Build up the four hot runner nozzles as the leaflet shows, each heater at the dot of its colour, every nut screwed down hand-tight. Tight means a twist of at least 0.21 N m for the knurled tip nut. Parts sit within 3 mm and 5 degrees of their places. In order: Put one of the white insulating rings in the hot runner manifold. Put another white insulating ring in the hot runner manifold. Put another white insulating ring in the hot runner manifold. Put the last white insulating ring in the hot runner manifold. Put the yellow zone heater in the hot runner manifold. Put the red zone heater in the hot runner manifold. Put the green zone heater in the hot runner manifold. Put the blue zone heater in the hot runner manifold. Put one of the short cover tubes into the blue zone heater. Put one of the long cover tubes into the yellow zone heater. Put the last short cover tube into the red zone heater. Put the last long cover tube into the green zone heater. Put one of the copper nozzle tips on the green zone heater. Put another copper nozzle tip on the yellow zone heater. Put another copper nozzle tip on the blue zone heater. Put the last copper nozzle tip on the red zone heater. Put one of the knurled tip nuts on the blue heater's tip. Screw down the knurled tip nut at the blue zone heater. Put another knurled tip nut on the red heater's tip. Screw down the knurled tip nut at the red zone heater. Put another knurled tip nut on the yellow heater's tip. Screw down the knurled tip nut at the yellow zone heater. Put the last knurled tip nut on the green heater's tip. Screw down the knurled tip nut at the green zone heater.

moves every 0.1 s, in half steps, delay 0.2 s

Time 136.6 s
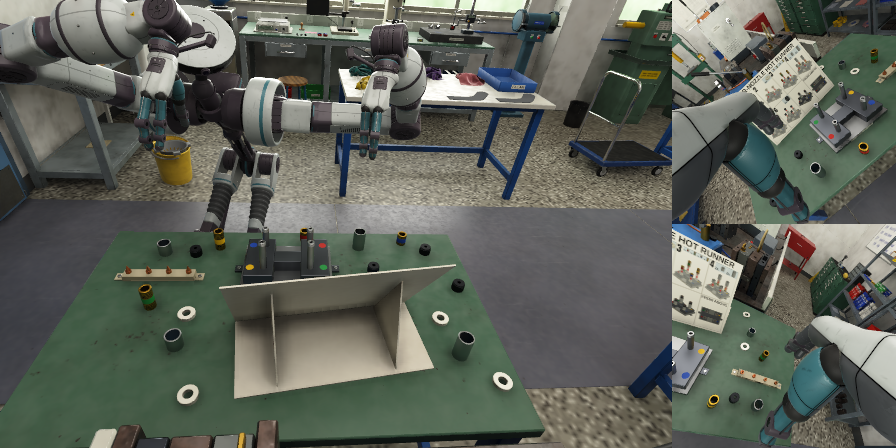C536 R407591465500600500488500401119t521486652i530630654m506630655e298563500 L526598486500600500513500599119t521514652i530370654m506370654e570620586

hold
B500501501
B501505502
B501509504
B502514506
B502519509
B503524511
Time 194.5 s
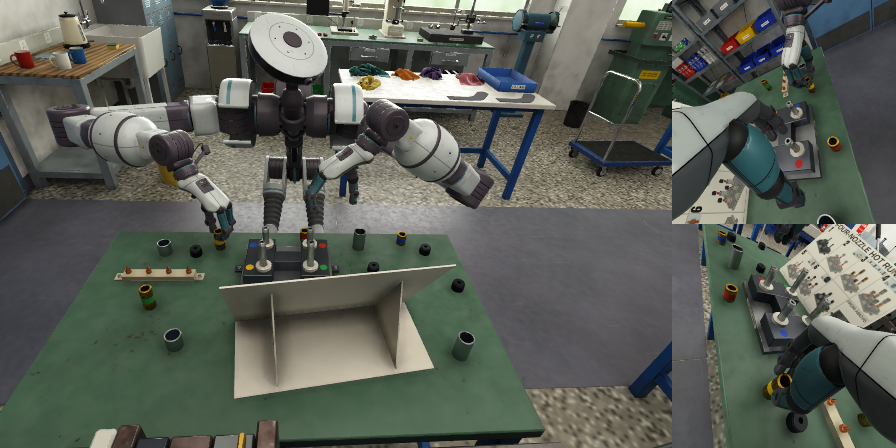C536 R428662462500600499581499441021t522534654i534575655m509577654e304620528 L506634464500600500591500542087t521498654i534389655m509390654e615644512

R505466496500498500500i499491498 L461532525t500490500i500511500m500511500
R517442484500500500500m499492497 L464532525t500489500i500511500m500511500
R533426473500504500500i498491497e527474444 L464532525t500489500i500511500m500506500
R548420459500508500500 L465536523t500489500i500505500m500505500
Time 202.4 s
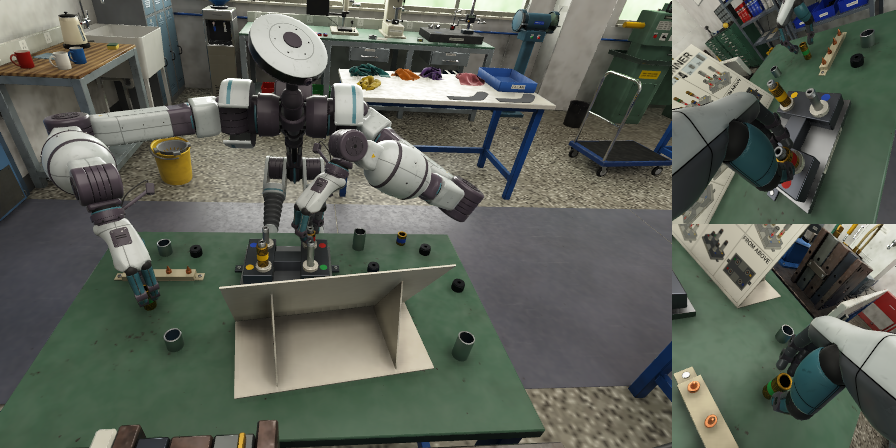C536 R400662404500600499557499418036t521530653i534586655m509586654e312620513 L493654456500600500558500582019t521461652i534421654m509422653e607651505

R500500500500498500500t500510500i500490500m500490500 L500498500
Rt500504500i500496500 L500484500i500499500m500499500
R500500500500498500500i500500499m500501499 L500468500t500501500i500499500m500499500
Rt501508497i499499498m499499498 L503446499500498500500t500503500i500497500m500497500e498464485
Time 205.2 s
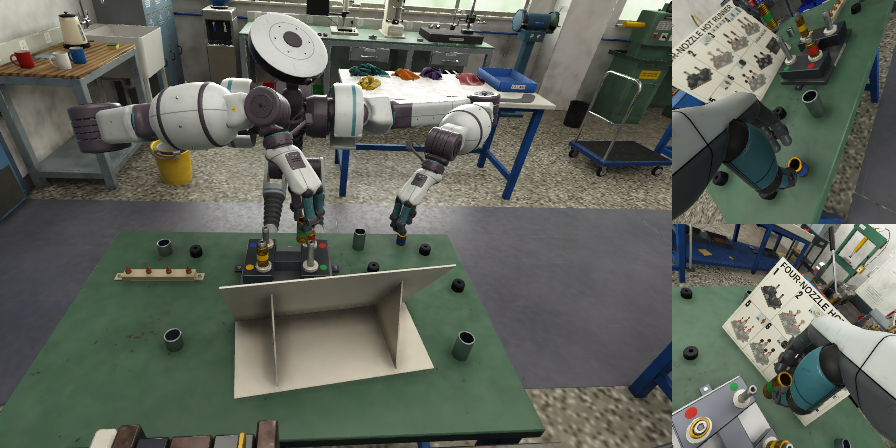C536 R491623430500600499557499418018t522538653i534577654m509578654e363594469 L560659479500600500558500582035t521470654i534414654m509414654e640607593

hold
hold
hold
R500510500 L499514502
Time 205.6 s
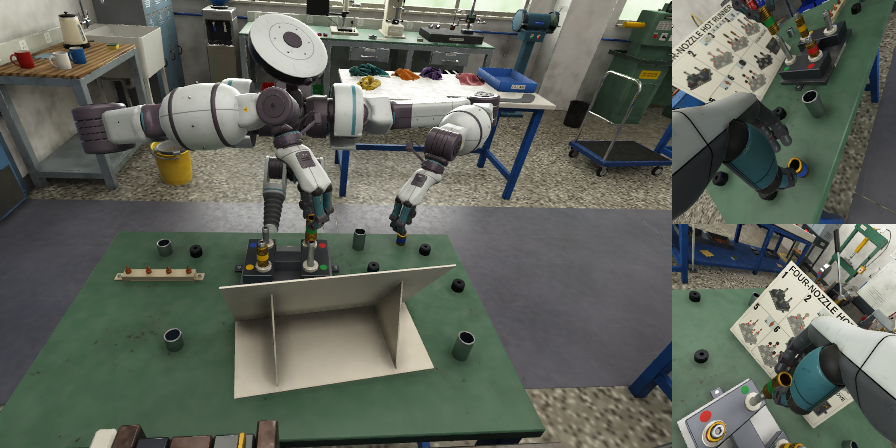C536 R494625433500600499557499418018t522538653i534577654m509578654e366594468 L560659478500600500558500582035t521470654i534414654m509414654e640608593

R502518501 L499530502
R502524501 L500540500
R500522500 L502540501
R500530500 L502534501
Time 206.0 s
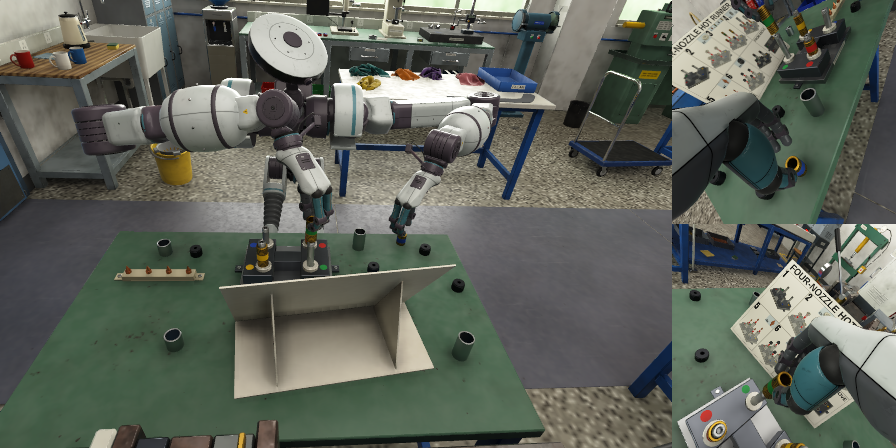C536 R494627433500600500557500418018t522538653i534577654m509578654e365595468 L560661479500600500558500582035t521470654i534414654m509414654e640608593

R500540500 L500524500
R499554502e494524499
R497560501e491526499 L500504500
R497554501e491526499
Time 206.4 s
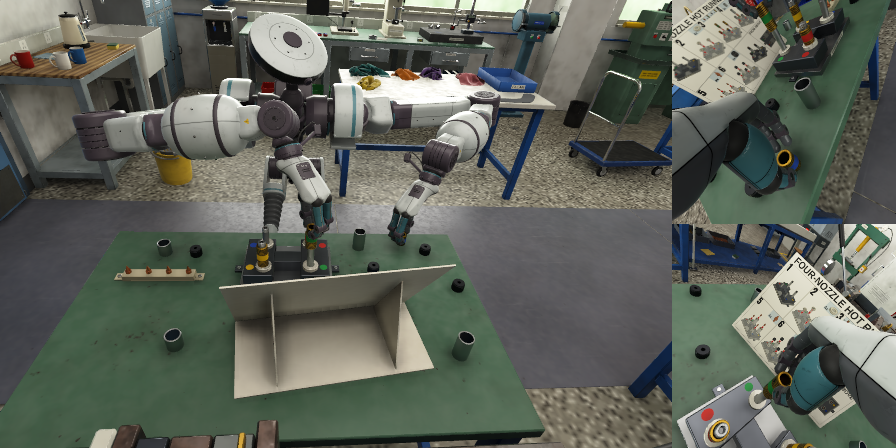C536 R494633433500600500557499418018t522538653i534577654m509578654e365599467 L560668479500600500558500582035t521470654i534414654m509414654e640608593

R499546502e497526498
R500532500e498516499
R500522500t499514496i499493498e500506500
R499512502e497504501
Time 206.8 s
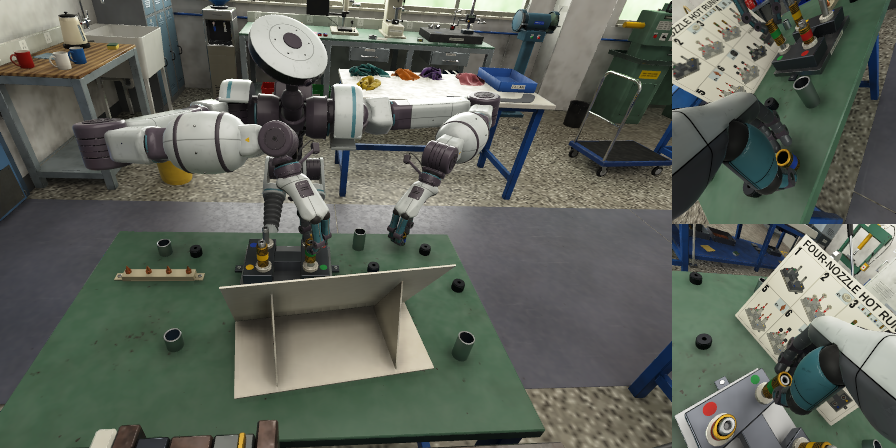C536 R494644433500600500557500418018t522538653i534577654m509578654e364604467 L560669479500600500558500582035t521470654i534414654m509414654e640608593

hold
hold
hold
R500502500t500507498i499497499m500496498 L500500500499502502500t500495499i500503500m500503500
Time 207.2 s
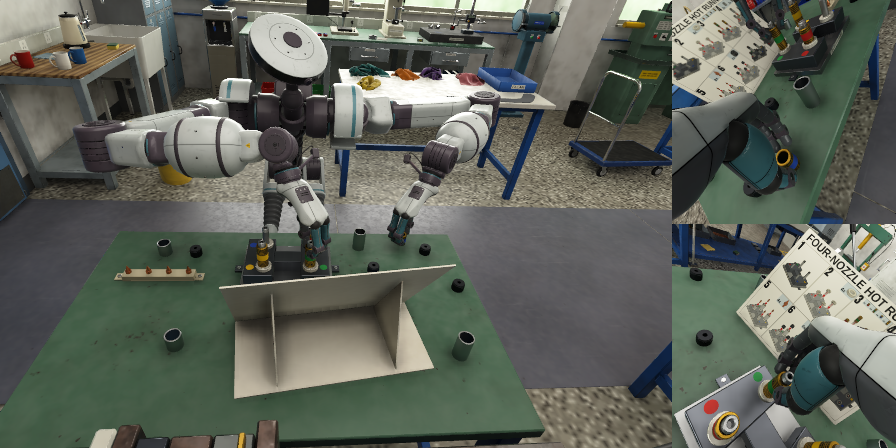C536 R494647433501600499557499418018t521538653i534577654m509578654e363605467 L560669479500600500558500582035t521470654i534414654m509414654e640608593

Rt501500500i500499500m500499500 Lt500491499i500506500m500507500
R500502500500498500500t500499500i500501500m500501500 L500500500500502500500t500489500i500509500m500510500
R500500500 Lt500490500i500510500m500511500
R500484500t499500500i500501500m500501500 L500500500500502500500t501501500i500499500m500500499
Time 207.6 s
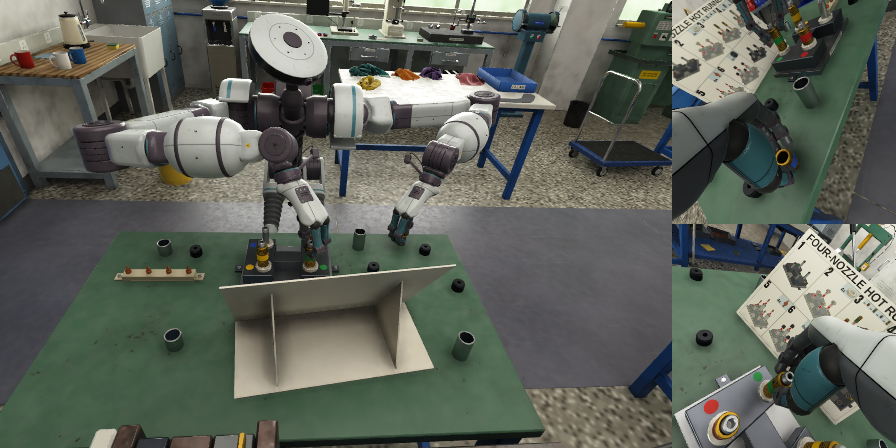C536 R494647433501600499557499418020t521537653i534577654m509578654e363605467 L560669479499600499559501581025t521465653i534418654m509419654e640607593

R500462500500502500500t500499500i500502500m500501500 L500500500t501495498i499500499m500501498
R496440495t500495500i500506500m500506500 L500502500500502500500t502488496i499502498m499503497
R486432489500500500500t500491500i500510500m500509500 L500498500t501486495i499506498m499506497
R461444469500496500500t501491500i500510500m500509500e472476518 L500482500500498500500t501486496i499508498m500508498
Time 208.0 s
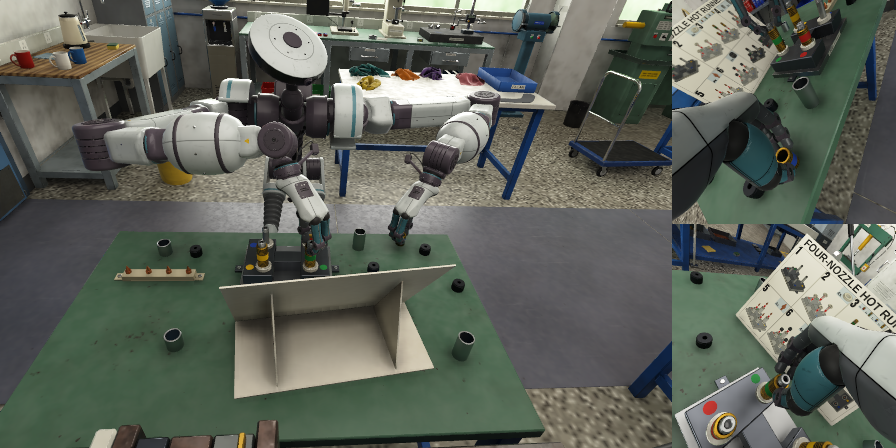C536 R494642433501600499557499418023t521536653i534579654m509580654e363604467 L560669479500600500560501580020t522462653i534421654m509421654e640607593

R437466450500494500500m500506500 L496462500500496500500t500492498i499505499m500506499
R417488433500494500500 L478438498i499505499
R409504427 L457424497t500491498i499505499
R406514423500496500500e443524531 L431428498t500489497i499506499m500506498
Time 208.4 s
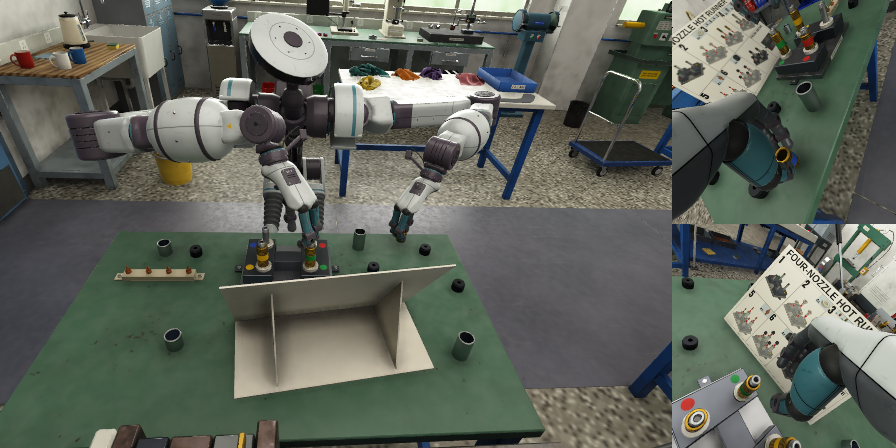C536 R485632426500600499559499419043t521527653i534590654m509590654e359600470 L560664479499600499558501581019t522461652i534422654m509422654e640607593

R408518425500494500500e449524530 L412442498t501487496i499506498m500506497
R410516426500494500500e454522528 L398460498t501486496i499506498m500507497
R409518427500494500500e461524525 L393472495502500501500t501485496i499507498m500508497
R407520426500494500500e465522523 L389478493e464594333
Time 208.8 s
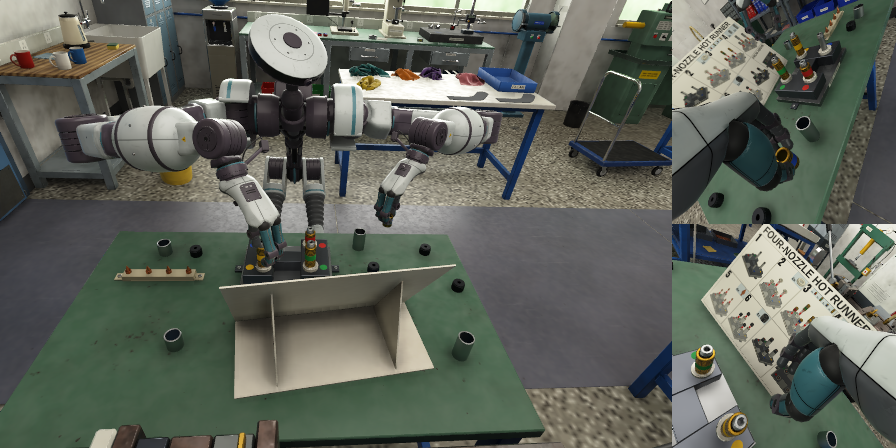C536 R466635411500600499562499422044t521526653i534590654m509590654e347605476 L545650479500600499558501581018t521461652i534422654m509422654e641619581

R409524427500494500500e471524520 L387482489e452576327
R410524426498494499500e475524518 L389480486
R410532428499494502500e479526515 L389480481
R411540431499496502500e483526513 L393478476
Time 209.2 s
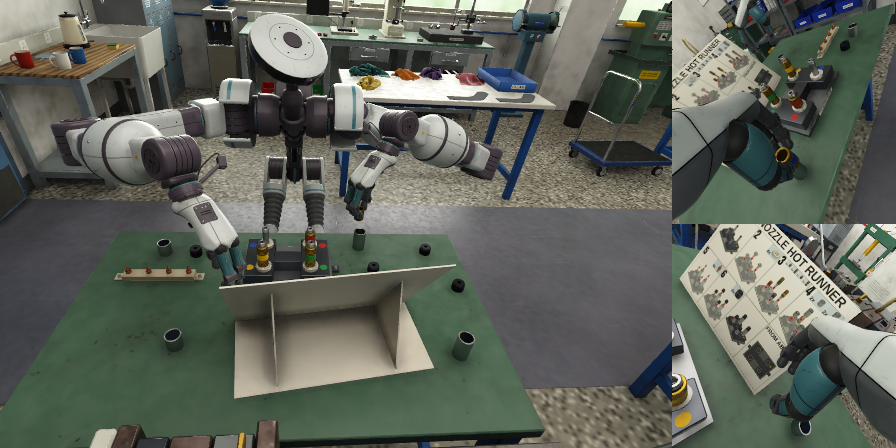C536 R448639396500600500566500425044t522526653i534590654m509590654e340610481 L523646477499600500558501581018t521461653i534422654m509422654e635638549

R418550435500496500500e488526509 L393480472
R433558445498496499500 L396480467
R451562461497496501500 L396480462
R471554478499496502500 L400480457498500499500
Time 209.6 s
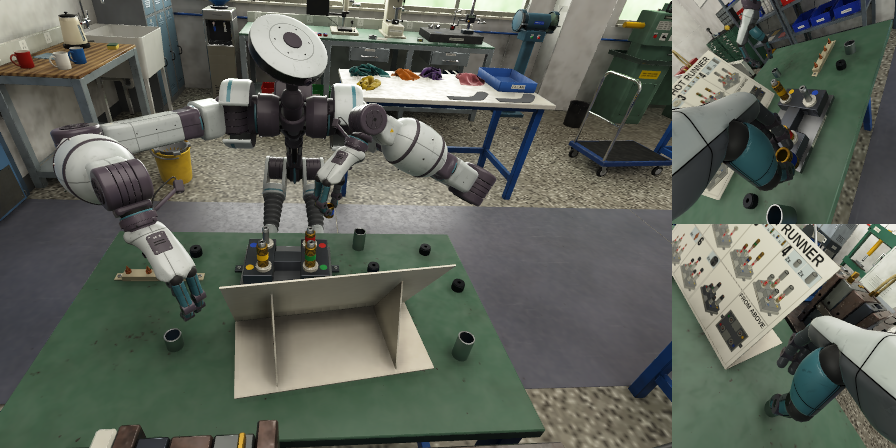C536 R430647382501600500569500427044t522526653i534590654m509590654e337615483 L502642472499600500558500581018t521461653i534422654m509422654e618644516

R487540490 L401480455
R497520498 L403480452
L406482451
L413488454
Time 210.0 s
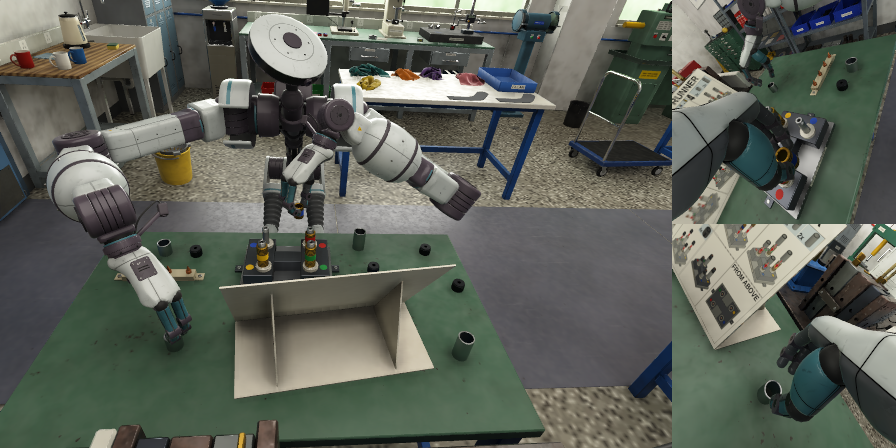C536 R425657377500600500570500429044t522526653i534590654m509590654e337620484 L481638464500600500558500581018t521461653i534422654m509422654e598642493

L428496460
L451506472e461496476
L473514483
R502500501 L490510494
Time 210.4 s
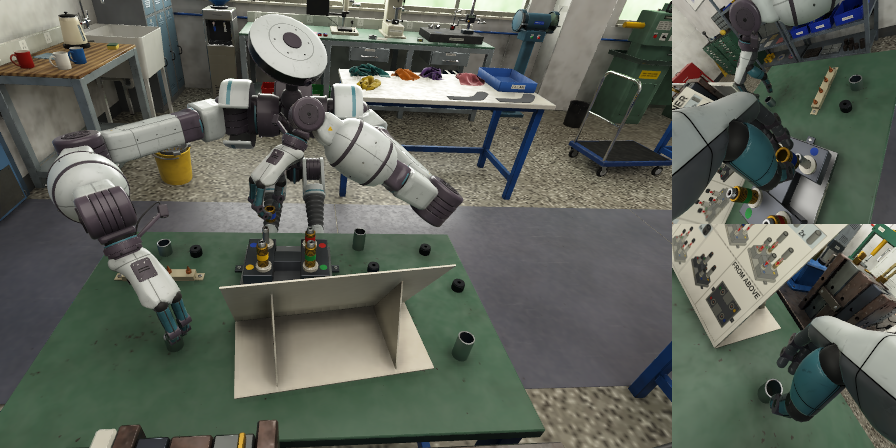C536 R424658378500600500570500429044t522526653i534590654m509590654e336621484 L464636455500600500558500581018t521461653i534422654m509422654e581639480

hold
hold
hold
hold
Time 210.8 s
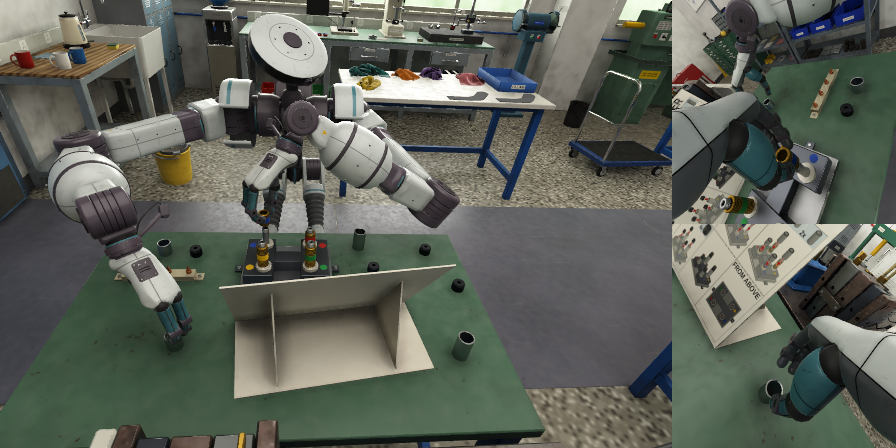C536 R425658378500600499570500429044t522526653i534590654m509590654e336621484 L462638453500600500558500581018t521461653i534422654m509422654e578640478

R500514500 L502510501
R498528499 L502520501
R498542499 L503524499
R499540497e498510503 L501522498
R500534500 L500530500
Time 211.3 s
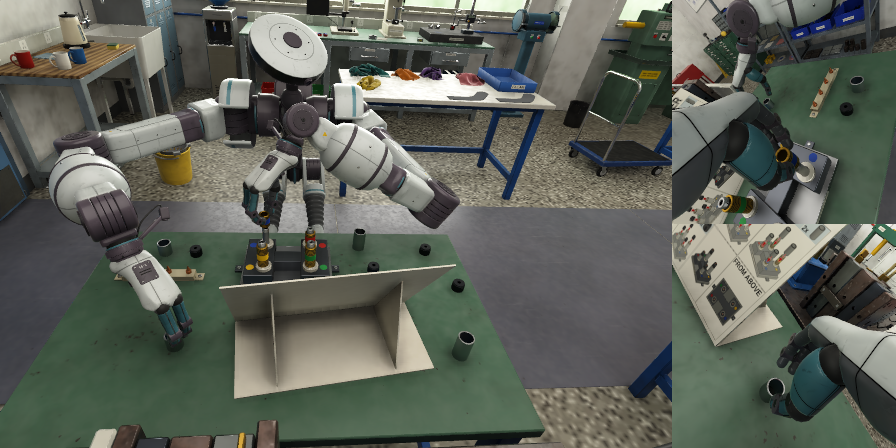C536 R425661378500600500570500429044t522526653i534590654m509590654e336622484 L462640454499600500558501581018t521461653i534422654m509422654e579641479

R502520501 L501540503
R502512501 L501548503
L501544498
L500534500
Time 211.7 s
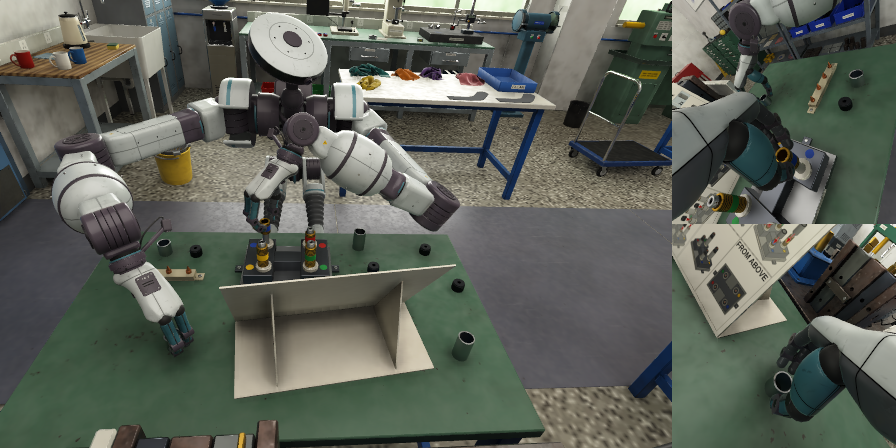C536 R424667378500600500570500429044t522526653i534590654m509590654e336624484 L462646454499600500558501581018t521461653i534422654m509422654e580645481

L500524500
L500512500
hold
hold
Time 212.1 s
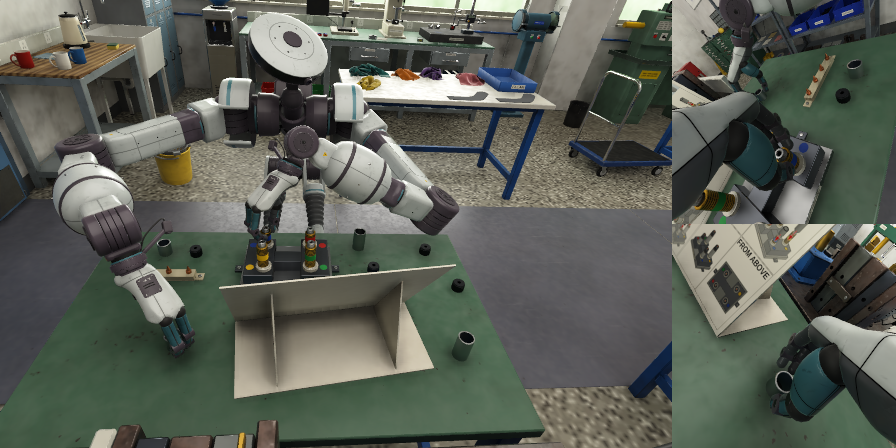C536 R425668377500600499570500429044t522526653i534590654m509590654e336624484 L462653453499600500558501581018t521461653i534423654m509422654e581650483

Rt500502500i500499500m500499500 L500502500t501489497i499505499m499506498
R500500500500498500500t500505500i500496500m500495500 Lt500496499i500502499m500502499
Rt500509500i500492500m500492500 L500502500500502500500t500501500i500499500m500499500
R500500500500498500500t500510500i500490500m500489500 L500500500
Rt500503500i500489500m500490500 L500484500i500499500m500499500
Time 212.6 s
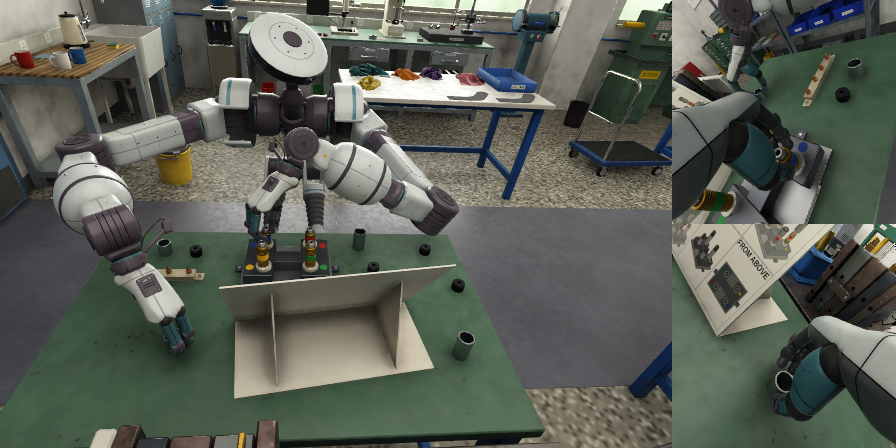C536 R425668377500600499570500429041t522528653i534589654m509589654e336624484 L462654453499600500558501581018t521462653i534422654m509422654e581650483

R500500500500498500500t500501499i499501500m500500499 L500462500500498500500t500501500i500499500m500499500
Rt501508498i499501499m500499498 L506440501t500503500i500497500m500497500
R499498502t501517495i499499498m500497497 L516430505500502500500t500507500i500493500m500493500
R501484506t501515496i499496498 L545442514500504500500t500510500i500490500m500490500
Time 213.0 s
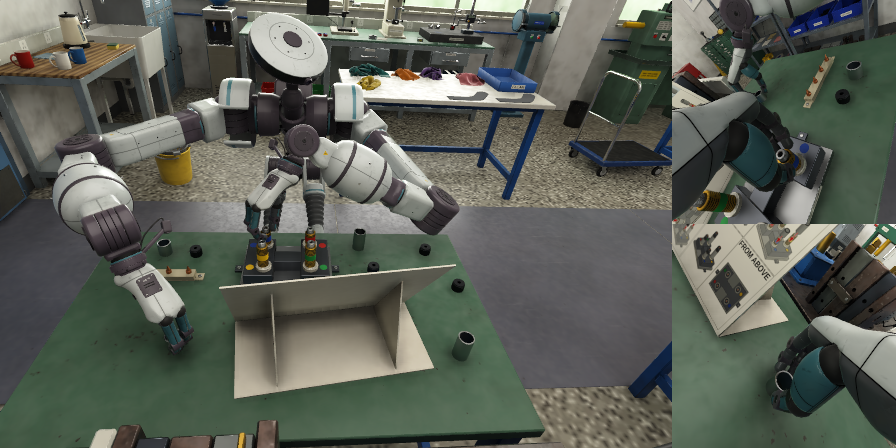C536 R425668377500600499571500430028t521531653i534580655m509581655e336624484 L462651453499600500559501581022t521463653i534421654m509421654e581648482

R505466515500504500500t501514496i499492498m499491497 L576460521500506500500e567478536
R512450542 L603484528501506498500e593492562
R518444574t500513497 L612496531501508498500
R521446595t500514496i499492498m500491497e460472539 L614506532502508501500
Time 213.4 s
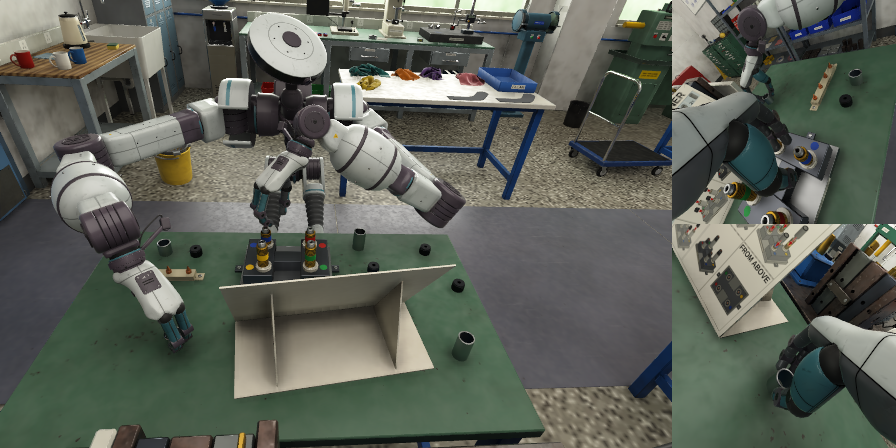C536 R425665379500600499571499429026t522536652i533583654m509583654e335624485 L471639456499600499560501580040t521472653i534411654m509411654e587642485

R523454604e463478538 L612510531502508501500
R527456606t501515496e466476536 L615514531503508499500
R532458604e471480532 L615516531501508498500
R538456603e478480524 L613522530501508498500
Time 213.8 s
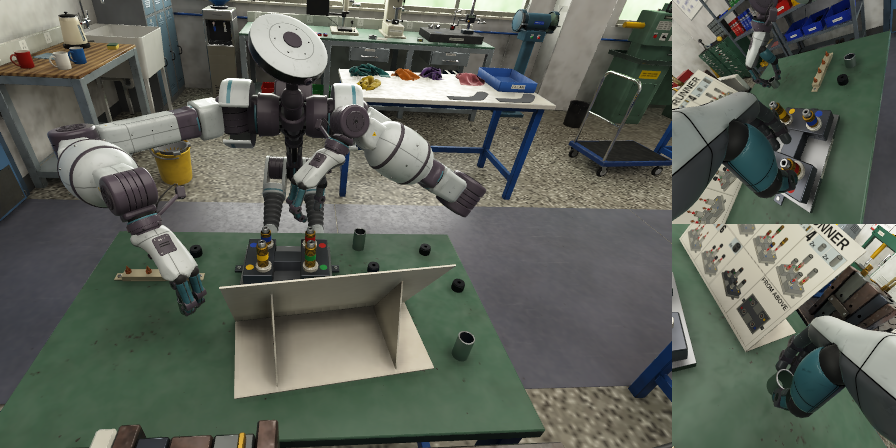C536 R429655396500600498570499429026t522536652i533582654m509582654e328619492 L493640462499600499565501576043t521474653i534410654m509410654e607644503

R540456602e484482518 L609526529501508498500
R546456601e491480511 L595536525503506499500
R551456597e502474501 L576542521503506499500
R558456592e511474490 L548542513
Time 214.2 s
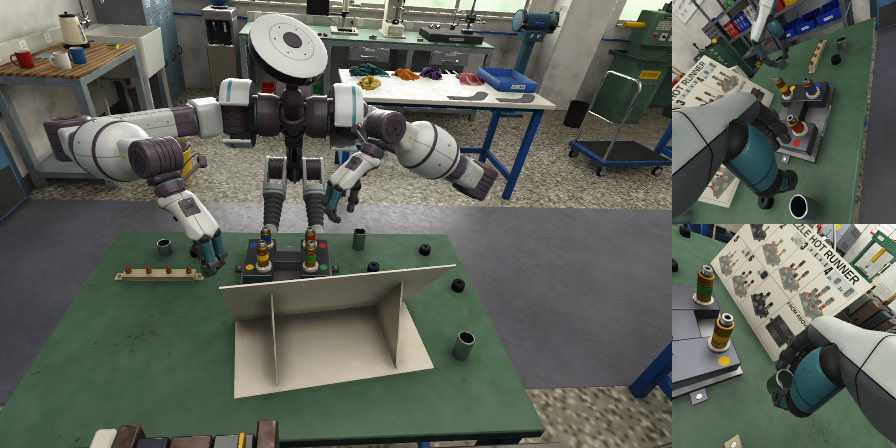C536 R436646417500600498570499429026t522536652i533582654m509582654e323615497 L516644468500600499569501572043t521474653i534410654m509410654e626644529

R563458588e519474481 L525534506500502500500
R568460584e526472474 L507520500
R570466581e531468469
R566484571e533472469
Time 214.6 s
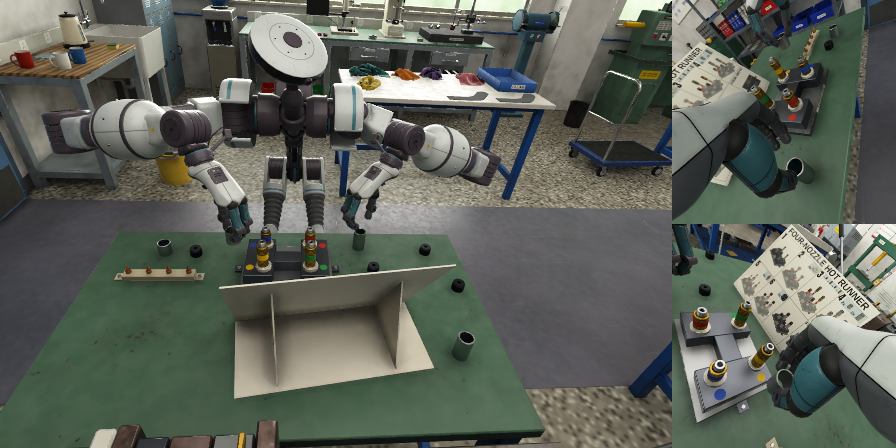C536 R447637436500600498570499429026t522536652i533582654m509582654e324610497 L527651471500600500571500570043t521474653i534410654m509410654e633642546

R554504557
R532522536
R516528517
R504520505
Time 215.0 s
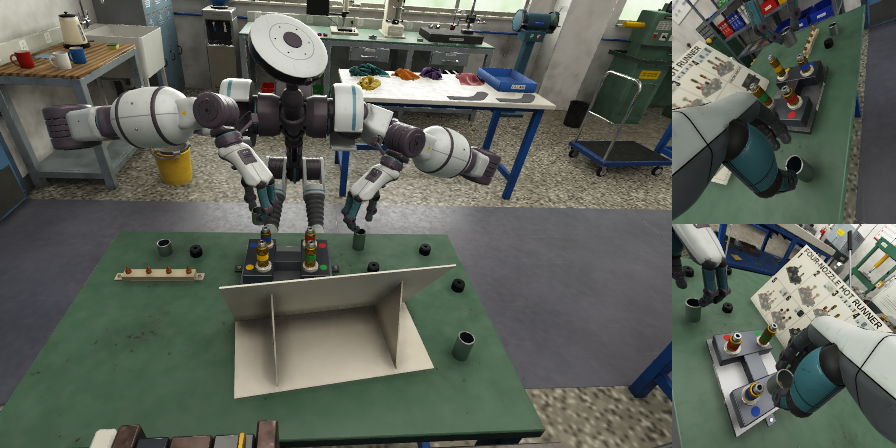C536 R460634451500600499570499429026t522536652i533582654m509582654e331605491 L527652471500600499571501570043t521474653i534410654m509410654e634642547

L500500500
hold
hold
R499510502 L500514500
